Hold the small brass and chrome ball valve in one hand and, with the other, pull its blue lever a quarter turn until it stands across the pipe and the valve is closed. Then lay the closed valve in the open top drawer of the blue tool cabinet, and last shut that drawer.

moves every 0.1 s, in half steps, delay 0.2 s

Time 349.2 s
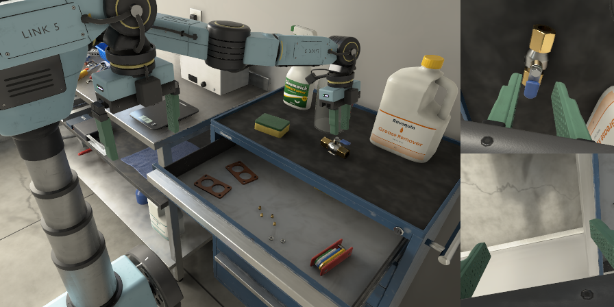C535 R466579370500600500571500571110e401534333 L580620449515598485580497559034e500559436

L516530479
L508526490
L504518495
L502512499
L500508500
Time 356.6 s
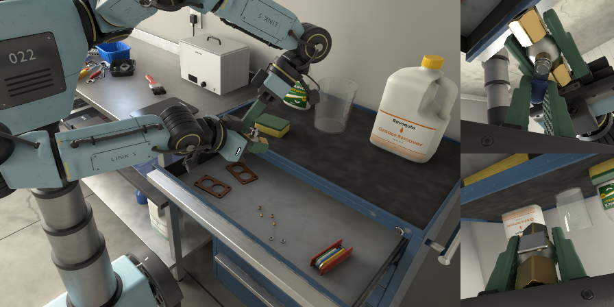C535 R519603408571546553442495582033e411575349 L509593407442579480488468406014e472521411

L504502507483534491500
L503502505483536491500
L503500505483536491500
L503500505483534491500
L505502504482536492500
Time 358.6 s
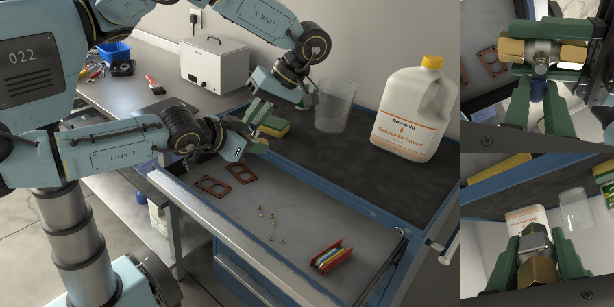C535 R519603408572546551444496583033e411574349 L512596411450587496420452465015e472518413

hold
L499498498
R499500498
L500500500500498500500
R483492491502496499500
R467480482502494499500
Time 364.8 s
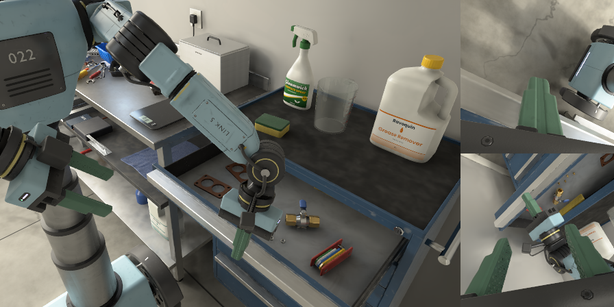C535 R455589349565570529479480596060e350555305 L507644360479596479413491549000e463548397

L507524508e507524505
L518508519e507514505
L524502525e510510506
L529500525
L538500538
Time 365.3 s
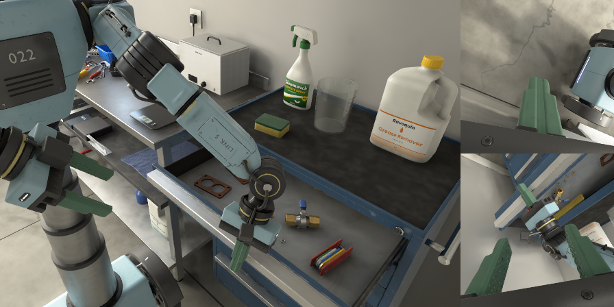C535 R455589349565570529479480596060e349555305 L507652361476594476415491552000e465557398

L563502560501500497500e534512522
L576502574e538520526
L576500574e540524530
L573500569e544524537
L569502566e548524542
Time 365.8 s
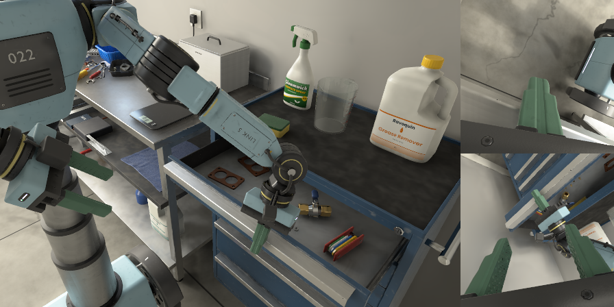C535 R455589349565570529479480596060e349556305 L520652373476594476416492553000e472560403

L570502568e545528545
L574502571e547530553
L575502572
L571502570
L561502561
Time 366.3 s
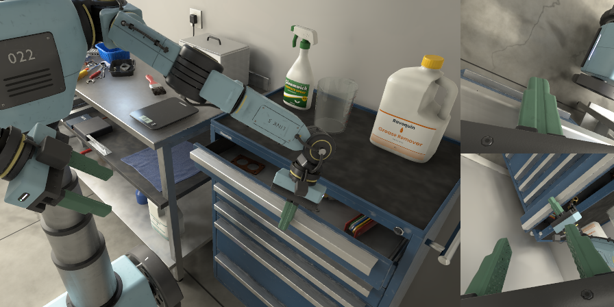C535 R454589349565570529479480596060e349555305 L538651391475594476416491553000e484567414

L549502548
L537502536
L526502524499498498500
L515502514
hold
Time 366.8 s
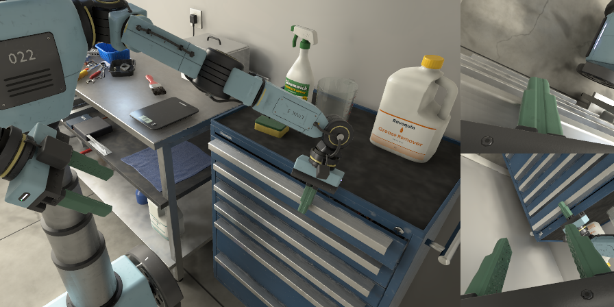C535 R455589349565570529479480596060e349556305 L550651403475594476416491553000e495574432

hold
hold
L500500500
L504500502
L506498506
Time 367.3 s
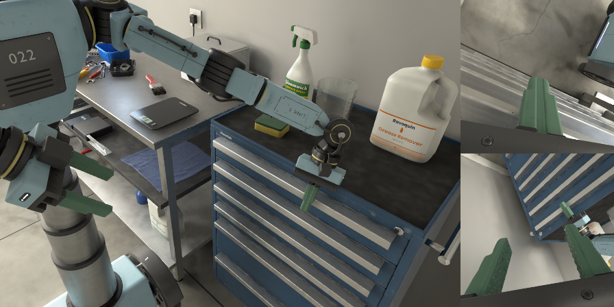C535 R455589349565570529479480596060e350556305 L551652404476594476415492552000e496575435

L508500509
L508500509e519532568
L505500509e515526561
L504500507
hold
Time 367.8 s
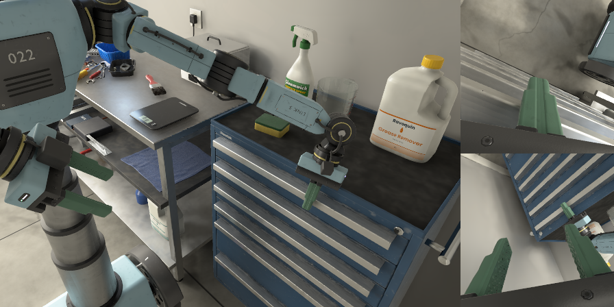C535 R455589349565570529480480596060e349555305 L553652406476594476415492552000e499578443

L502500503
hold
hold
L495502491e487476443
L483502482e475462406
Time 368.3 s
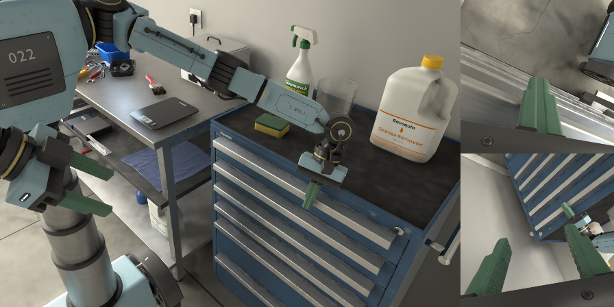C535 R455589349565570529479480596060e349555305 L553652406476594476415492552000e499579445

L470500473500500500540e470468413
L462484462500500500540
L451466452500500500540
L454454453502502499532
L465450465
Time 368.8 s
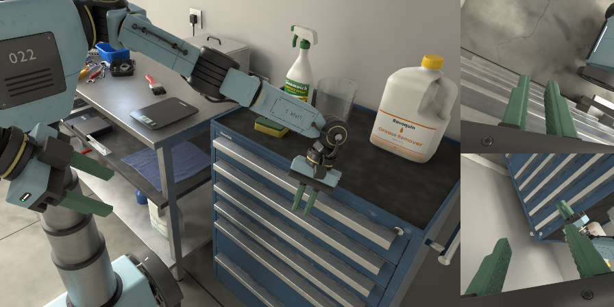C535 R455589349565570529479480596060e350555305 L548651401476594475415492552017e492571426

L481466483501500502500
hold
L500500500
hold
hold
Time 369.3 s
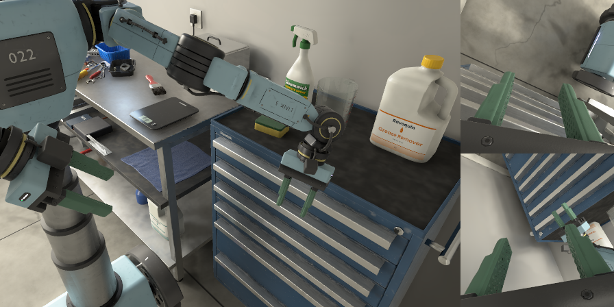C535 R455589349565570529479480596060e349555305 L540641394476594476415492552049e484561414

hold
hold
hold
hold
hold
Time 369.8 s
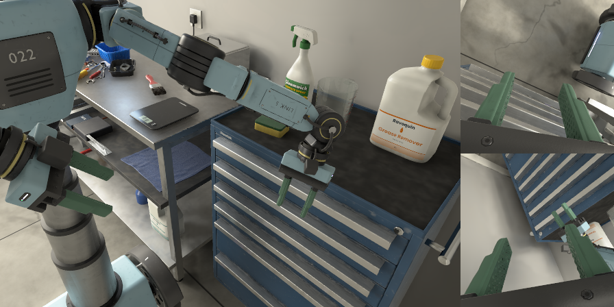C535 R455589349565570529480480596060e349555305 L540641393476594476415492552049e485561414

hold
hold
hold
hold
hold
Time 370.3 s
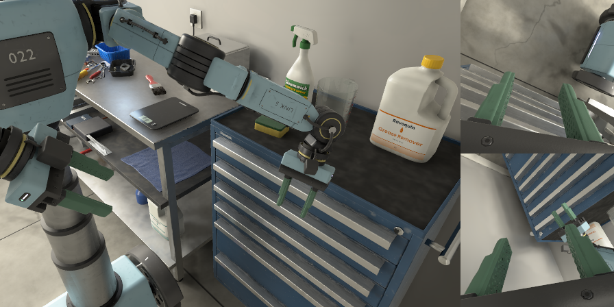C535 R455589349565570529480480596060e349555305 L540641393476594476415492552049e485561414

done
